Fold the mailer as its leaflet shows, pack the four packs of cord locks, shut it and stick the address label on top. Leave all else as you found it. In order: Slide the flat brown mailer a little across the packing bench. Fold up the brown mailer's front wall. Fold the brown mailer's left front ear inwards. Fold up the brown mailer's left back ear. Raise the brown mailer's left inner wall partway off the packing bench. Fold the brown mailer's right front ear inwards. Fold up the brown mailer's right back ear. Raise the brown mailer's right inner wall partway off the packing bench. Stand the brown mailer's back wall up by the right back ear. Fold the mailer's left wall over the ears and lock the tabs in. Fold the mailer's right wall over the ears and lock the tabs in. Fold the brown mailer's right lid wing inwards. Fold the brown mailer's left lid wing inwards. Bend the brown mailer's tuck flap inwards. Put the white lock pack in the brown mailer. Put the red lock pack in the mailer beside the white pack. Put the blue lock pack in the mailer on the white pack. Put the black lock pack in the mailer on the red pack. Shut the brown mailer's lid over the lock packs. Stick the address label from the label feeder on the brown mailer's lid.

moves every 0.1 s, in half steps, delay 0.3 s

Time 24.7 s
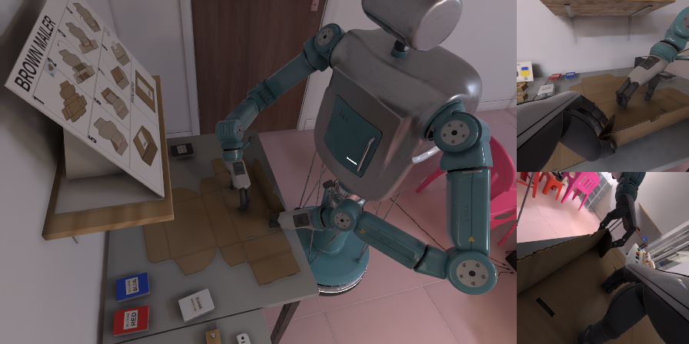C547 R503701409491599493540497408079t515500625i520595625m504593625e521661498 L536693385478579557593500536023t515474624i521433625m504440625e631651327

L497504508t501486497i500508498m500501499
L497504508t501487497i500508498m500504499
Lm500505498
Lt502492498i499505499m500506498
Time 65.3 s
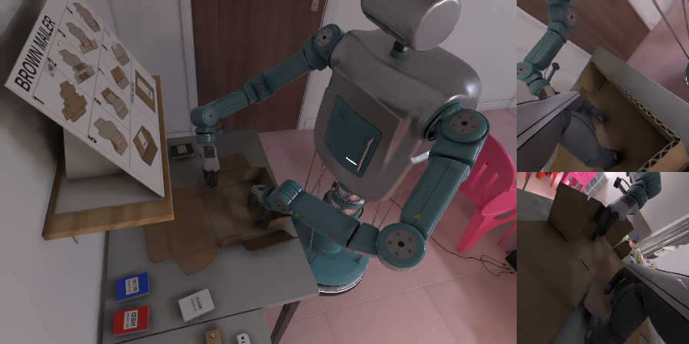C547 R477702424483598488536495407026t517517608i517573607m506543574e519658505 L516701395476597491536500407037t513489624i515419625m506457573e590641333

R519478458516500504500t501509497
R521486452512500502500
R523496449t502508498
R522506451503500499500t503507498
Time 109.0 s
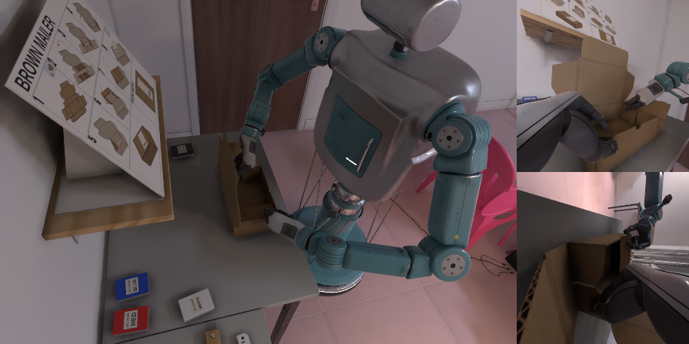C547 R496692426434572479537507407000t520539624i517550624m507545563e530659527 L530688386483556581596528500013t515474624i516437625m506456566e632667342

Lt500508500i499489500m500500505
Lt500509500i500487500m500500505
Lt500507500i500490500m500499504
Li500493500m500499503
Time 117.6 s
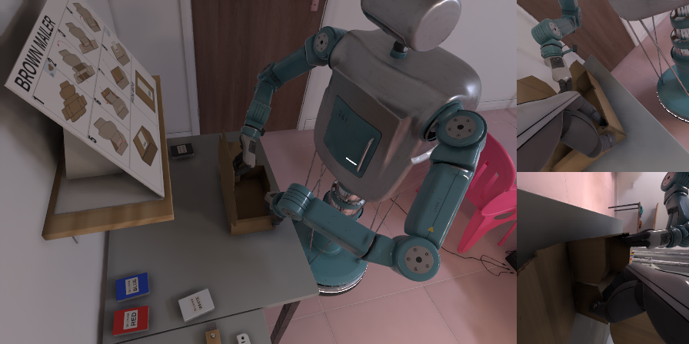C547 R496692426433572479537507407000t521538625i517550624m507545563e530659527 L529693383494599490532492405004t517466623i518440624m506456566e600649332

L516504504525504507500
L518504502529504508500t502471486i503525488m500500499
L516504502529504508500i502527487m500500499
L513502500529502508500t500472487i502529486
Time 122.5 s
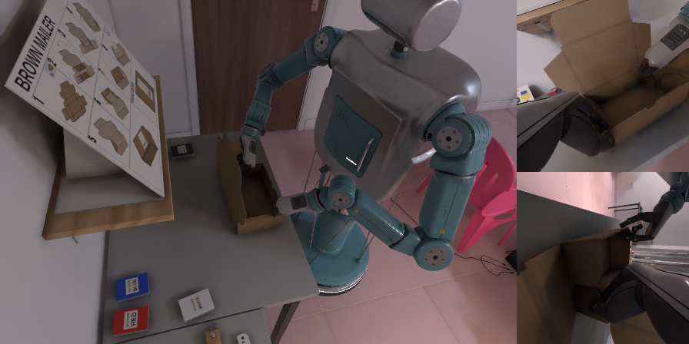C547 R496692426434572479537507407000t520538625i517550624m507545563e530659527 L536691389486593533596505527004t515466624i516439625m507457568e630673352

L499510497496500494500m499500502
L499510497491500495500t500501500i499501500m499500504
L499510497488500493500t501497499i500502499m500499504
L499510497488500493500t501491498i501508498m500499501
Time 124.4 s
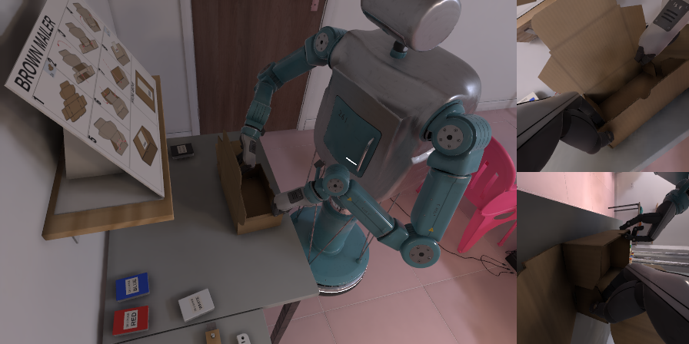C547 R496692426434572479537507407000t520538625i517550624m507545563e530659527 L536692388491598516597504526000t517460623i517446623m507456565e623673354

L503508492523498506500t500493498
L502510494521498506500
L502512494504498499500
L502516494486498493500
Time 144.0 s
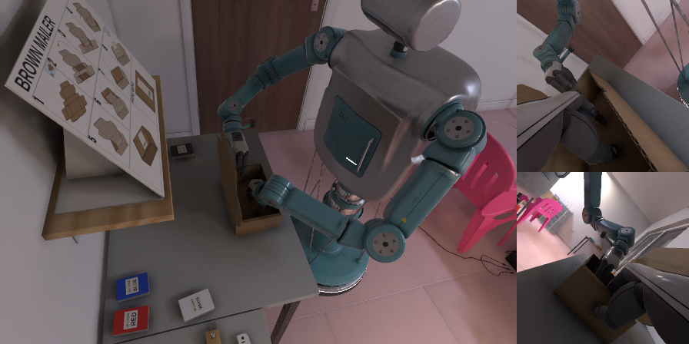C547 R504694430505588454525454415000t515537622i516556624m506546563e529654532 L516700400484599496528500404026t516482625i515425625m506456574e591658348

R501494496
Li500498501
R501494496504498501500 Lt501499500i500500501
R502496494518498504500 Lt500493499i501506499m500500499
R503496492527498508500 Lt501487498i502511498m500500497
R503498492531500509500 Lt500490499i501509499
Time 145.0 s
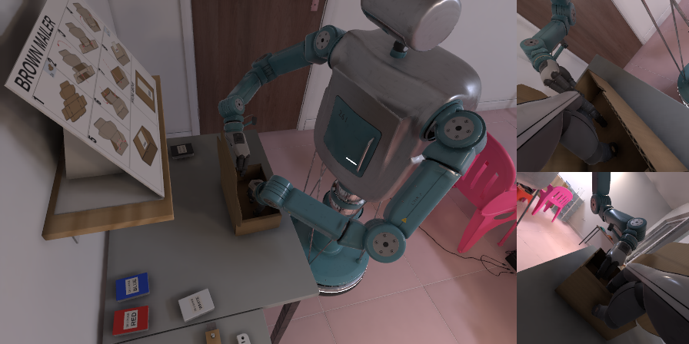C547 R504694430499596472527473407000t515537622i517555624m506545561e524651530 L516700400484599496528500404018t514477623i516432624m506456571e591658348

R499502496527500508500 Lm500500499
R499502497516500504500 Lt501504501m500500501
Li500495501m500500503
hold
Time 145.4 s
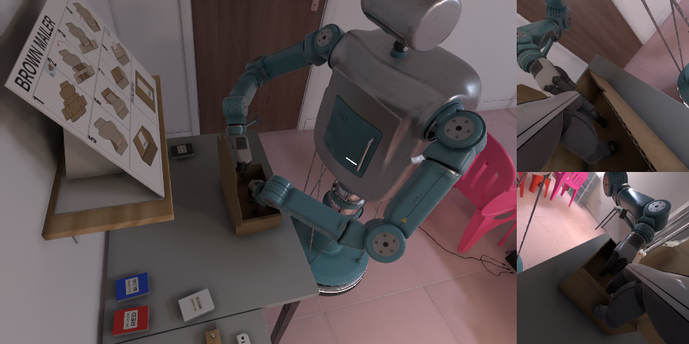C547 R504694429492600496528499404000t516537623i517554623m506545562e518650523 L516701400484599496528500404016t514475623i516432624m506456568e591658348

Li500494501m500500502
R499506502t503527487i504477487 Lt501505501m500500502
R499510502t502523490i503480490
R499516502t502520492i503483492
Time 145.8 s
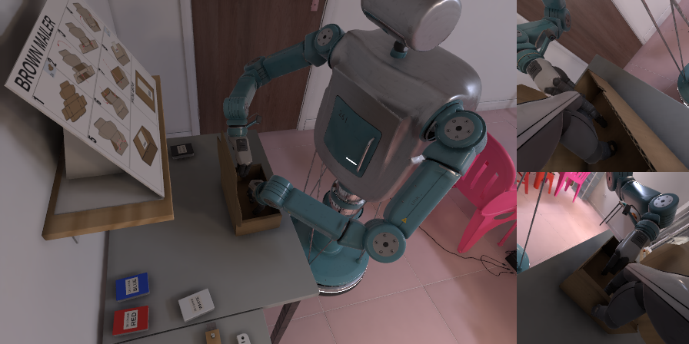C547 R504694429492600500528503404000t516536623i517554623m506545562e517650520 L516701400484599496528500404016t514475623i516432624m506456570e591658348

R499522502t501518493i502485493 Lm500500501
R499526502t501517493i502487494
R499530502t501516494i502488495
R499532504i502489496
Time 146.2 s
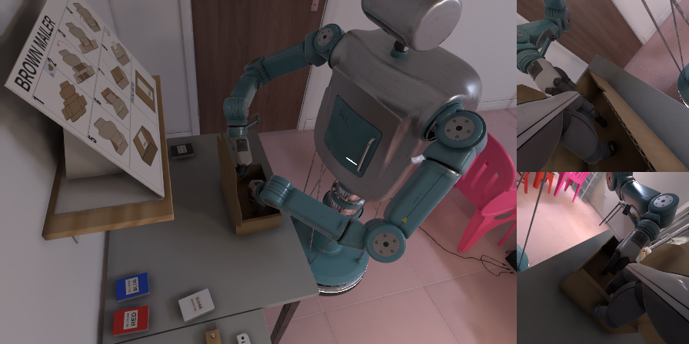C547 R505694429491600500528502404000t516536623i517554623m506545562e517650520 L516701400484599496528501404017t514475623i516431624m506456572e591658348

R499532504t502515495i502490496
R499534504i502491496
R499534504
Rt501515495i501492497 Lm500500501
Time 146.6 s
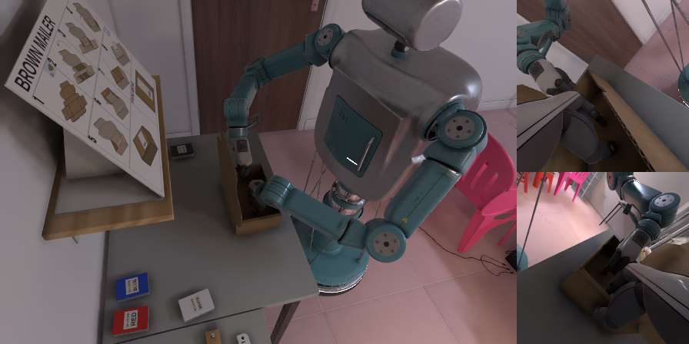C547 R504695429491600500528502404000t515535623i517554623m506546561e517650520 L516701400484599496528501404017t514475623i516431624m506456572e591658348

hold
hold
hold
hold
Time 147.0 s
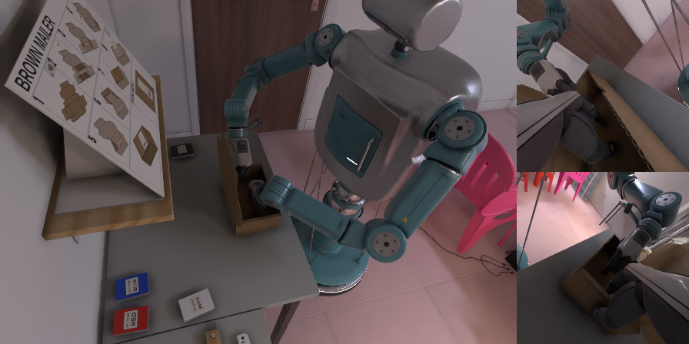C547 R504696429490600500528503404000t516534623i517553622m506546560e517650520 L516701400484599496528501404017t514475623i516431624m506457573e591658348

R498524506
R498514506t501513496i501494498
R498506506t501510497i501496499
R498496506499500497500t500507498i500498499
R499480504t500502499i500498499m500499500
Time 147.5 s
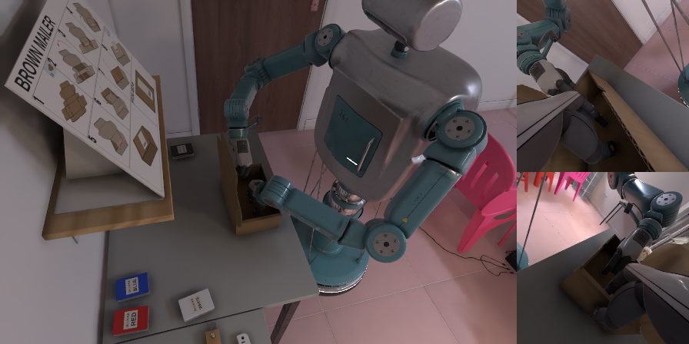C547 R504696429490600500528503404000t515534623i517553622m506546560e517650520 L516701400484599496528501404017t514475623i516431624m506457573e591658348

R499460504496500499500t500499500i500498499m500500499
R497430503497502497500t500497500i500498499
R497416508498506495500t500498500m500501499
R494432523497520486500t500498500i500498499
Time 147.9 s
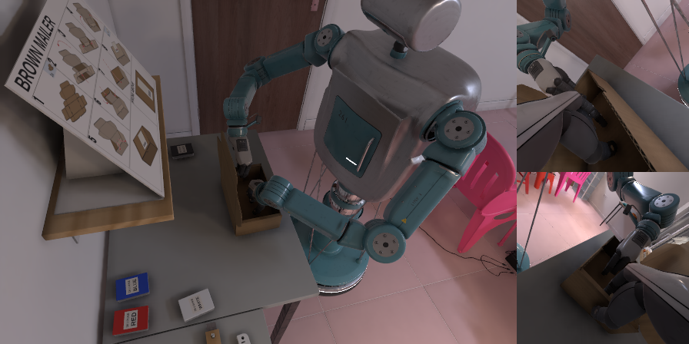C547 R505694429492600500528503404000t515536623i516557624m506545562e517650520 L516701400484599496528501404017t514475623i516431624m506457573e591658348

R494460540498534476500t500495501i499506501m500498503
R492476550498542470500t500489501i499514502m500497508
R492480552498544470500t500495501i499508502m500499507
R490482552498546470500t500493501i500510501m500500504
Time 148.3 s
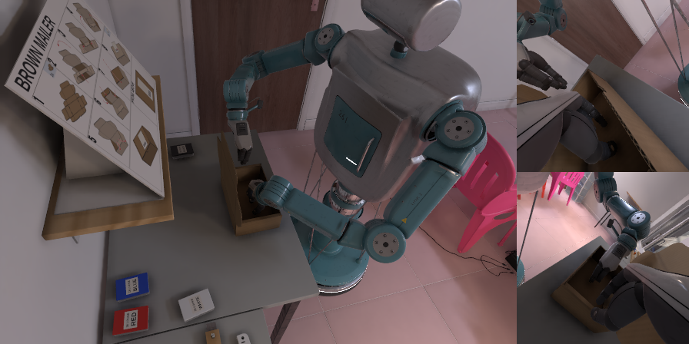C547 R504679432496600498521499402003t515533623i516555623m506546560e514644524 L516701400484599496528501404017t514475623i516431624m506456573e591658348

R490484552498546470500t500498500i500504500m500500506
R487486548494544468500t500493500i500508500
R483488543490544469500t500493500i499507500m500500505
R475492534487542470500
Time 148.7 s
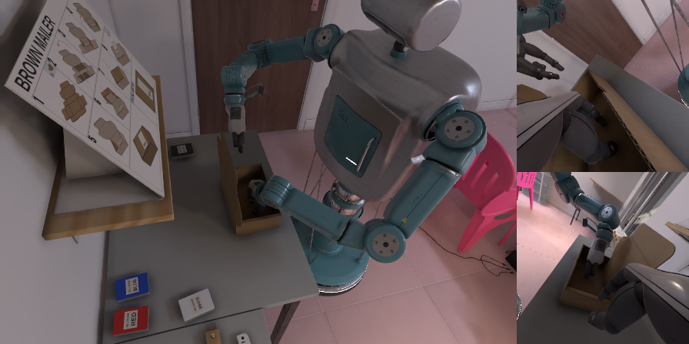C547 R504673443517598494489496401016t515525624i515568625m506544568e519638536 L516701400484599496528501404017t514475623i516431624m506456573e591658348

R470496525482540472500i500502500
R466500518476540472500
R465502515474540472500
R464504512473540473500
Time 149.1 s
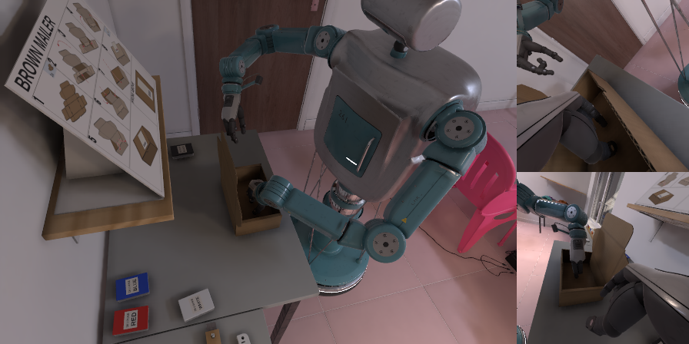C547 R501670451534592480457496410027t515518624i515576625m506543574e525629548 L516701400484599496528501404017t514475623i516431624m506456573e591658348

R462504510473540473500
R464504511473540473500
R464504512473542473500
R466504511473542473500
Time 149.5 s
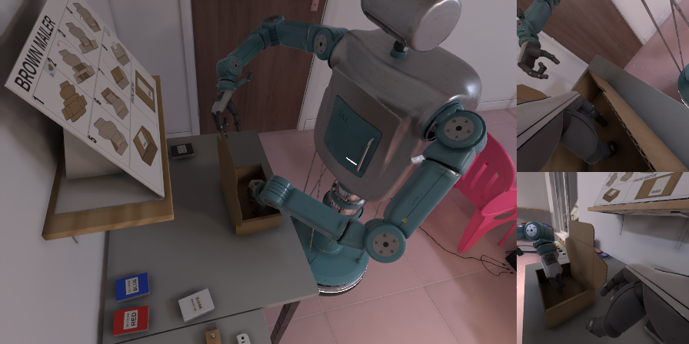C547 R494669454542577452431493428028t515517624i515576625m506544574e529623553 L516701400484599496528501404017t514475623i516431624m506456573e591658348

R469504510477538475500
R479504505485522484500
R491502501493508495500
hold
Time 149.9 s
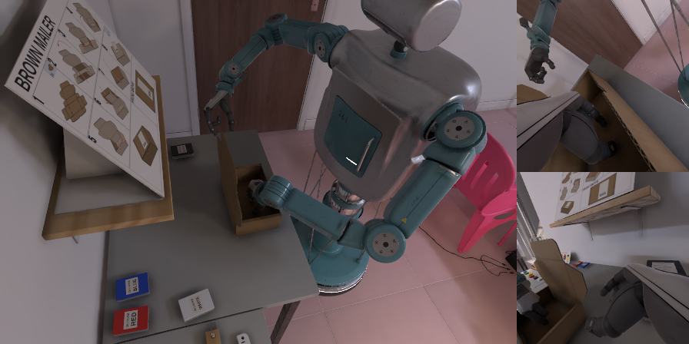C547 R486669455537557427412497453028t515517624i515576625m506544574e533624556 L516701400484599496528501404017t514475623i516431624m506456573e591658348

hold
hold
hold
Ri500502501m500500501
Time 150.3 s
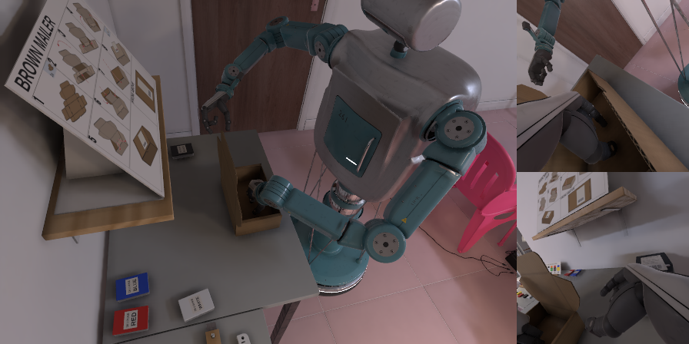C547 R484669456532549419407500463028t515517624i515576625m506544574e535626556 L516701400484599496528501404017t514475623i516431624m506456573e591658348

Rt500493501i501509501m499501511
Rt500483501i503519501m498510532
Rt500476500i505521500m498538546
Rt500478498i505518498m499559537
Ri503510498m500543518
Rm501525501
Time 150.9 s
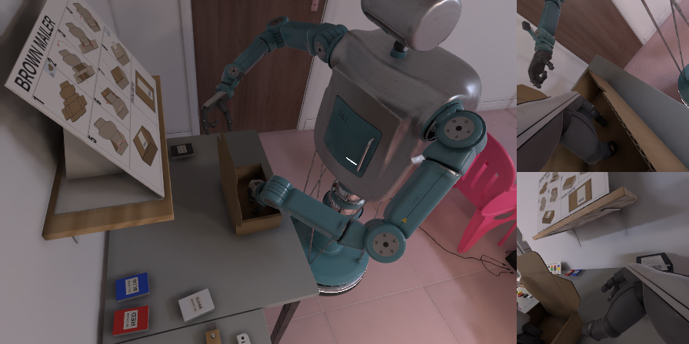C547 R484669456532550419407500462049t515505626i517592627m505548598e535626556 L516701400484599496528501404017t514475623i516431624m506456573e591658348

Rm500511499
hold
hold
hold
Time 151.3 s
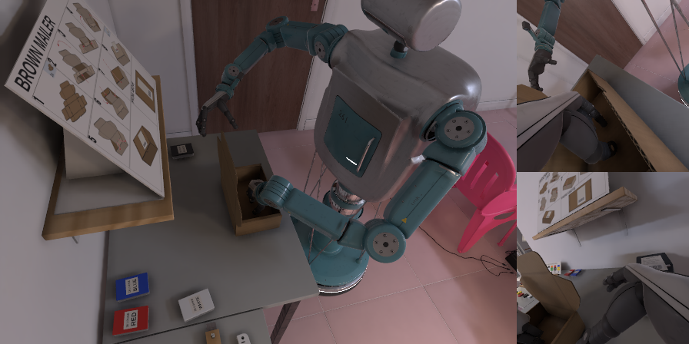C547 R484669456532550419407500462096t515488623i521604625m504601626e535626556 L516701400484599496528501404017t514475623i516431624m506456573e591658348

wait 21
R494502494500502500500t500510502i500494501m500495500
R490504488t500516502i500489501m500489500
R486504486498502499500t500515501i500490500m500489500
R486504486498504499500t500510500i500494499m500489500
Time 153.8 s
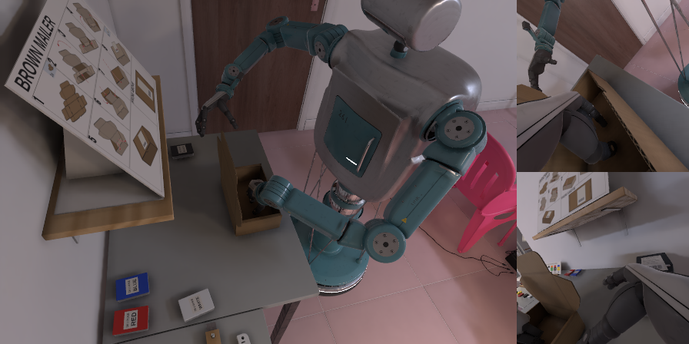C547 R484669456532550419407500463096t515488623i521604625m504606626e535626556 L516701400484599496528501404017t514475623i516431624m506456573e591658348

R488502487t500509500i500493499m500489500
R488502487500502500500t500512500i500490500m500488500
R488504487499504497500t500511500i500490500m500488500
R486504486t500509500i500489500m500488500
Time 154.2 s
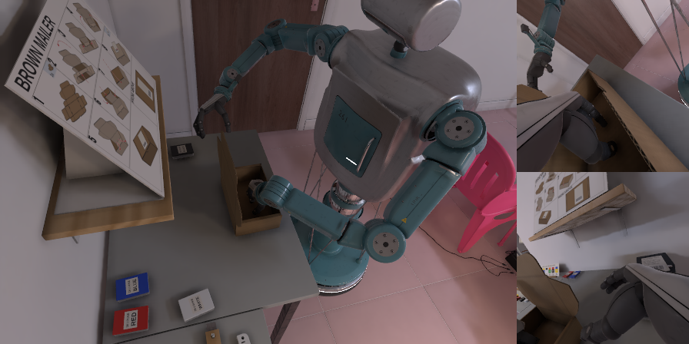C547 R481670453531549418406499465071t515505625i521591626m504592626e533628554 L516701400484599496528501404017t514475623i516431624m506456573e591658348

R486504484498502499500t500508500i500489500m500487500e486500491
R486504484498502499500t500509500i500488500m500487500e488502491
R488504487500504500500t500510500i500487500m500487500e491506490
R488504487500504500500t500511500i500488500m500494500e491506490
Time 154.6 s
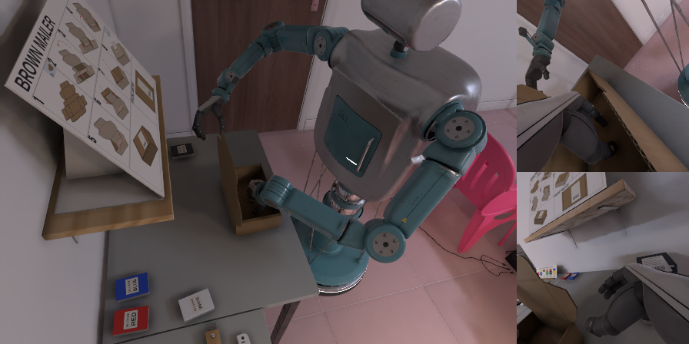C547 R479670450530548417406500466044t515518625i521578626m504576626e531629552 L516701400484599496528501404017t514475623i516431624m506456573e591658348

R486502486498504499500t500505499i500493499m500495499
R486504486t500505499i500496499
R488504487500502500500i500496499m500497499
R488504487498504499500t500501500i501500500m500499500
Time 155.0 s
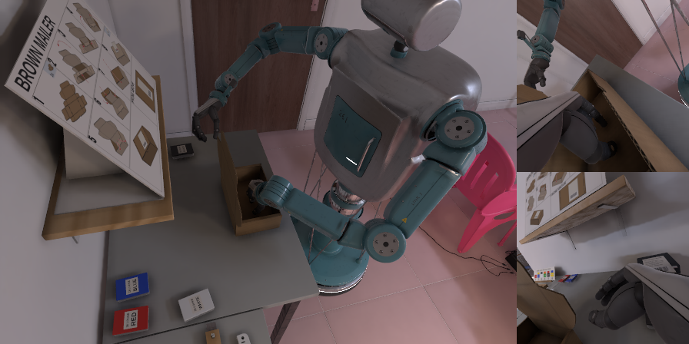C547 R476671447528547416405500469018t515530625i521562626m504563626e529630550 L516701400484599496528501404017t514475623i516431624m506456573e591658348

R488504487t500501500i500499500
R488504485500502500500i500502500
R492504482500502500500
R497504478498504499500t500501500i500500501m500499500
